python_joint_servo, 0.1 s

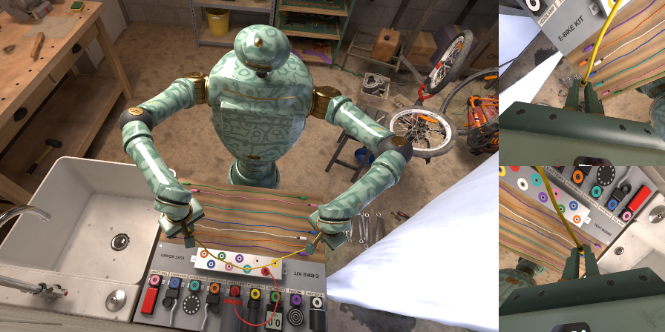R joints 118 22 -104 68 146 -112 35, 579 -156 240, 0 -1 -100, 72 -70 0, 11. L joints 114 40 -106 87 141 -116 34, 524 260 184, -9 11 -99, -75 -66 0, 11. Torso joints 319. Base. Camera 823 40 997, -55 -5 -83, -13 99 3
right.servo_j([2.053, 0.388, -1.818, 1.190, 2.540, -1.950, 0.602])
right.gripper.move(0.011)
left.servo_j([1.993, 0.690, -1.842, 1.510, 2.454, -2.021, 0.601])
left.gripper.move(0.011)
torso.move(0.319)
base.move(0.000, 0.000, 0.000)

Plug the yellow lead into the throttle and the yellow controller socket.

right.servo_j([2.044, 0.308, -1.771, 1.067, 2.465, -1.845, 0.629])
right.gripper.move(0.000)
left.servo_j([1.986, 0.716, -1.789, 1.471, 2.411, -1.943, 0.600])
left.gripper.move(0.000)
